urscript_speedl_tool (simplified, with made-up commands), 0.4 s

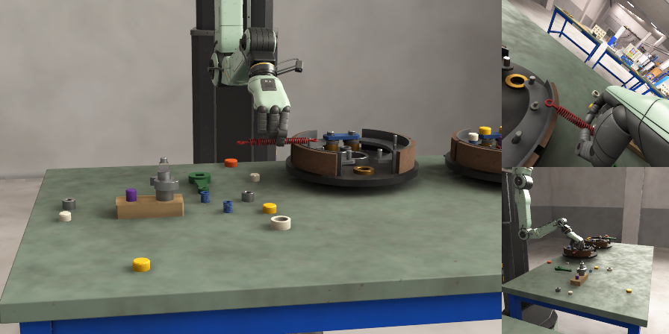R 60 427 1784, 0 100 -3, 16 -3 -99, 2, tips 22 40 128, 24 69 130, 8 54 76, -13 51 67. Base. Camera 1349, 0 26 97, 100 0 0

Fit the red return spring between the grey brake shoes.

speedl(in_tool([0.265, 0.002, -0.007, 0.00, 0.01, 0.03]), a=5)
rq_move(255)
set_thumb([0.000, 0.000, 0.000])
set_index([0.000, 0.000, 0.000])
set_middle([0.000, 0.000, 0.000])
set_ring([0.000, 0.000, 0.000])
set_base([0.000, 0.000, 0.000])
